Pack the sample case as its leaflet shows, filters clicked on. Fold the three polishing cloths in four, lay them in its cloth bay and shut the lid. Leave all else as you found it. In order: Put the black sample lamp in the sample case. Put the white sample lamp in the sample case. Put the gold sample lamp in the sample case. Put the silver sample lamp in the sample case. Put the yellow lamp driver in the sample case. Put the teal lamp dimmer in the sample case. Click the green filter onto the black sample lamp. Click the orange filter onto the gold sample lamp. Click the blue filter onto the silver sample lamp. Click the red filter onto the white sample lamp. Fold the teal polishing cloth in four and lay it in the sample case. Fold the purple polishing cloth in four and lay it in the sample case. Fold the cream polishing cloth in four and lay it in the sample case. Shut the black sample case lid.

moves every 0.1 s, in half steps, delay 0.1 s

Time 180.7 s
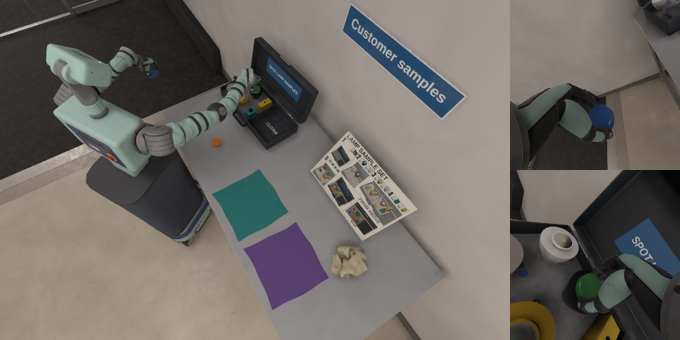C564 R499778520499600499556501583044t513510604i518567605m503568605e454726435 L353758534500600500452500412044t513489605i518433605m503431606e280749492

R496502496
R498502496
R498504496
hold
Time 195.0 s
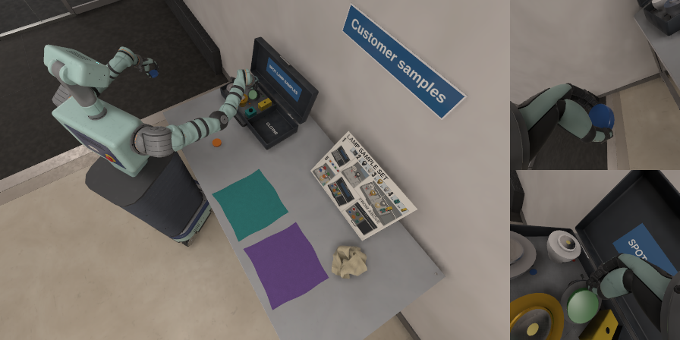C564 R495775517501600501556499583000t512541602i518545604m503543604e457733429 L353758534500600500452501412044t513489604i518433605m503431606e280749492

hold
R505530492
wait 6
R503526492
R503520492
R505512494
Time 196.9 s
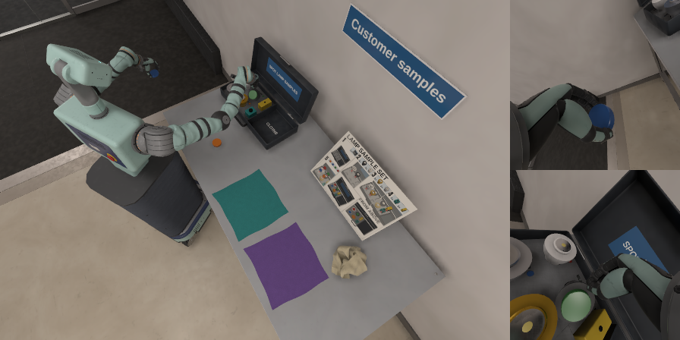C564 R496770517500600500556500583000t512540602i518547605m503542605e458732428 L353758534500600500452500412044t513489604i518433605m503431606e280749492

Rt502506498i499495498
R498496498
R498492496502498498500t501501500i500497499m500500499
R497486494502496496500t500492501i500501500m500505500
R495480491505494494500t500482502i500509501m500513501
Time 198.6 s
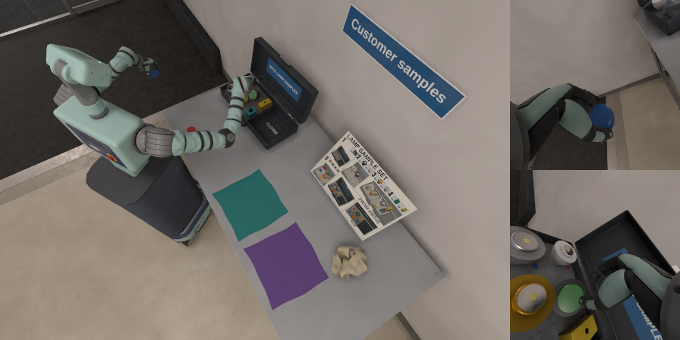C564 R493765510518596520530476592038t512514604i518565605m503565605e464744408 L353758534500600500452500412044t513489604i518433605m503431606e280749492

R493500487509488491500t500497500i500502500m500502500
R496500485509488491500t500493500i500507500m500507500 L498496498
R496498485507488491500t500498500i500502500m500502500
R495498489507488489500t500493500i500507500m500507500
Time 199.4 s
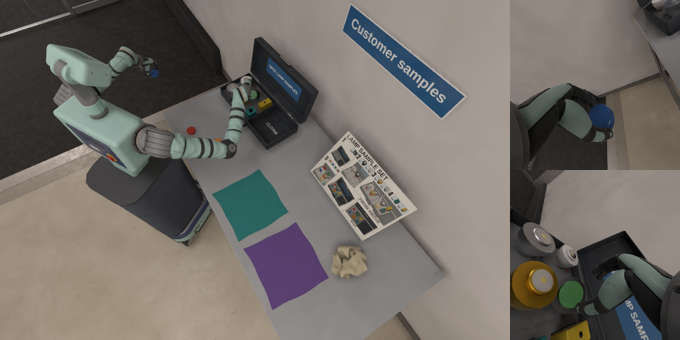C564 R492766506527589535508461592060t512503604i518576606m503576606e466747397 L353758534500600500452500412044t513489604i518433605m503431606e280749492

R498504496509486491500t501489499i500511499m500511499
R498506498509488491500t501488499i500512499m500512500
R498508500509488491500 Lt502483498
R498514500507488491500
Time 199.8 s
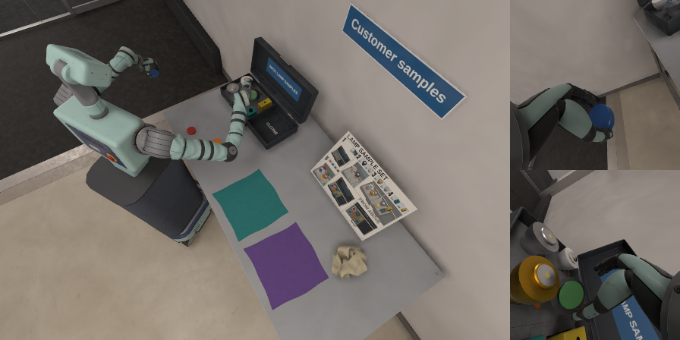C564 R492767506530585544496456589081t513491604i518588604m503587605e467747394 L353758534500600500452500412044t513489604i518433605m503431606e280749492

R498518498507488489500
R498520500509486489500
R500520500509488491500
R500516500507490493500
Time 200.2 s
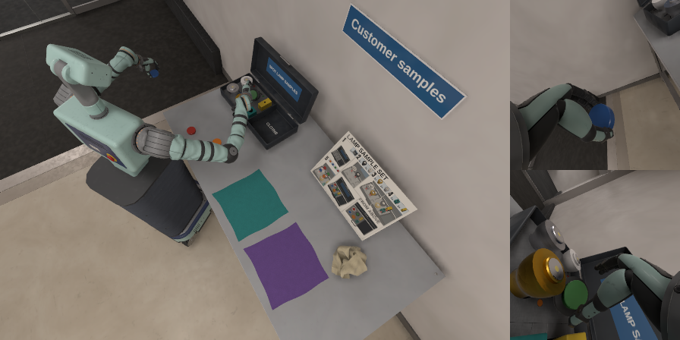C564 R492772506532579552484451586081t513489603i518587605m503589606e468746392 L353758534500600500452500412044t514489605i518433605m503431606e280749492

R500514500505492494500
R500508500505494494500
R498504500502496496500
hold
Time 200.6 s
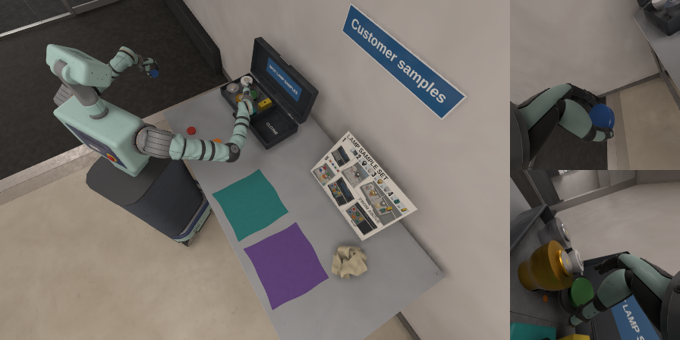C564 R492775507533576556477449583081t513489603i518587605m503589606e470743392 L353758534500600500452500412044t514489605i518433605m503431606e280749492

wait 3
R498496500 Lt500483497
hold
R496496500
hold
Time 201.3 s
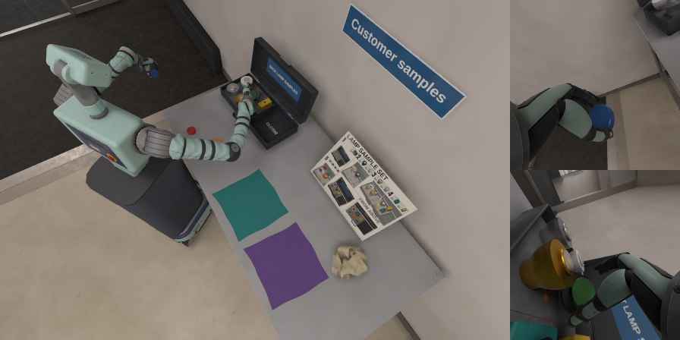C564 R492775507533576556477449583081t513489603i518587605m503589606e470743392 L353758534500600500452500412044t513489605i518433605m503431606e280749492

hold
hold
R500498500
R502500502
R502502504
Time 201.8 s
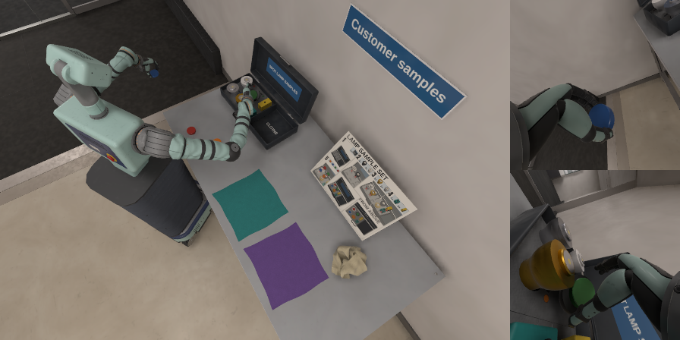C564 R492775508533576556477449583081t513489603i518587605m503589606e470742393 L353758534500600500452500412044t513489604i518433605m503431606e280749492

R499504506502498500500
R501504506
R502504504
R500506504
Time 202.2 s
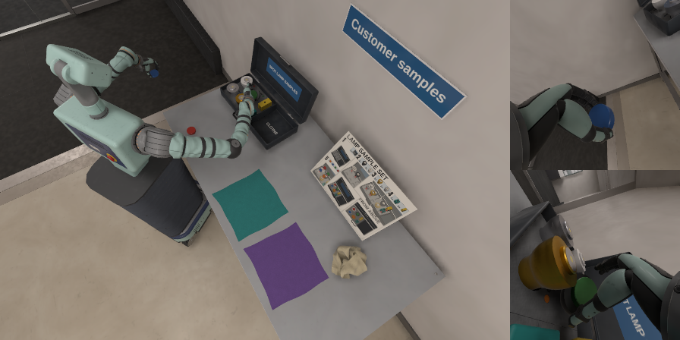C564 R493777509532576557476448582081t513489603i518587605m503589606e472739395 L353758534500600500452500412044t513489604i518433605m503431606e280749492

R499504506
R502504504
R502502504
R497506506
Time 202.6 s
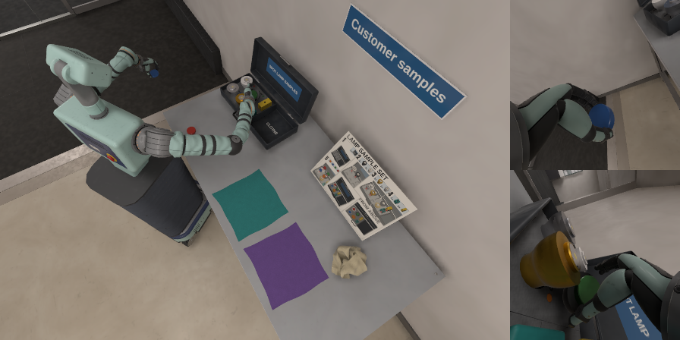C564 R494779511532575557476448582081t513489603i518587605m503589606e473735398 L353758534500600500452500412044t513489604i518433605m503431606e280749492

R497506506
R502504504e509462525
R506502501e509462525
R506502501e502478520
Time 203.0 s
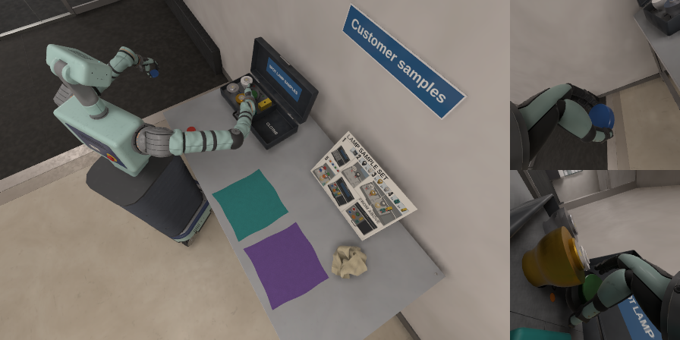C564 R495781512532575557476448582081t513489603i518587605m503589606e475729403 L353758534500600500452500412044t513489604i518433605m503431606e280749492

R502504502e498488520
R500504504e496492518
R500502504e497496514
Re497498510
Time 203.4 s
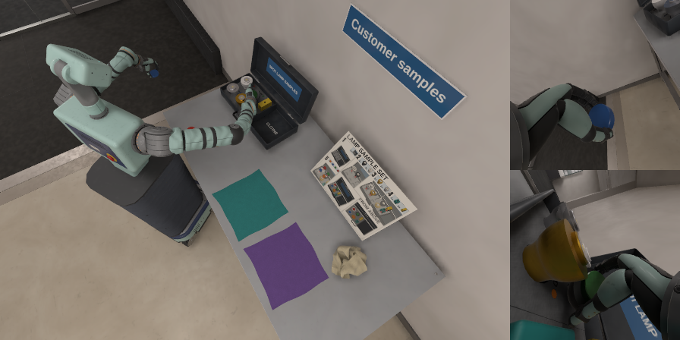C564 R495783513532575557476448582081t513489603i518587605m503589606e474727406 L353758534500600500452500412044t513489604i518433605m503431606e280749492

hold
hold
hold
Rt500501500i500499500
Rt500505502i500495501m501496500
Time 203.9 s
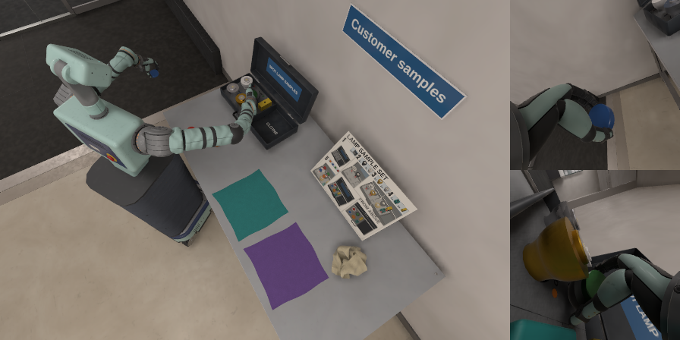C564 R495783513532576557476448582081t513489603i518587605m503589606e474727406 L353758534500600500452500412044t513489604i518433605m503431606e280749492

Rt500506501i500496500
Rt499509501m500496500
Rt499502501i500506499m500496500
Rm500496499
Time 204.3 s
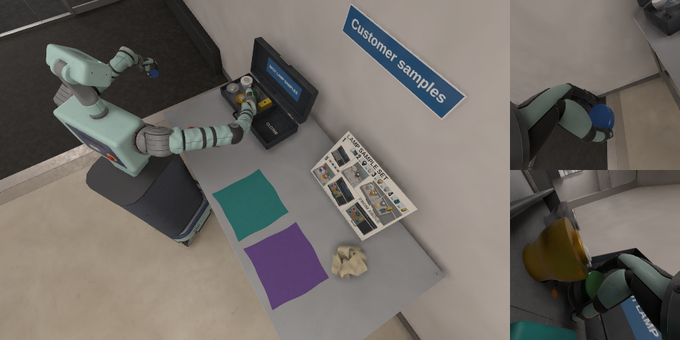C564 R495783514532576557476448582076t513495604i518583606m503585606e474727406 L353758534500600500452500412044t513489604i518433605m503431606e280749492

Rm500496500
Rm500495500
Rm500495500
Rm500495500
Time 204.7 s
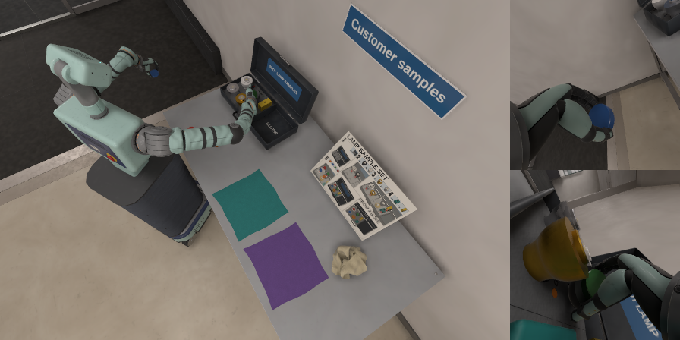C564 R495783514532576557476448582077t512494605i518587605m504579605e474727406 L353758534500600500452500412044t513489604i518433605m503431606e280749492

Rm500495500
Rt500506501i500494501m500499500
Rt500515503i500489503m500497500
Rt501523503i500485503m500494500
